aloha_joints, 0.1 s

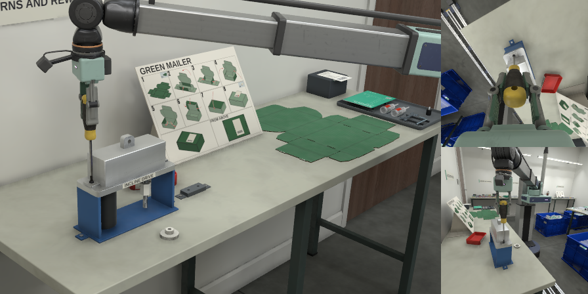R joints 39 96 273 275 0 -96 161, 827 -632 1071, 0 0 -100, -35 -94 0, 31. Torso joints 704. Camera 1678 520 1581, -69 -62 -38, -68 73 5
[0.684, 1.675, 0.273, 0.275, 0.005, -1.676, 2.817, 0.32, 0.704]

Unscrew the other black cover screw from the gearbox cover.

[0.683, 1.673, 0.273, 0.275, 0.003, -1.676, 2.172, 0.28, 0.704]
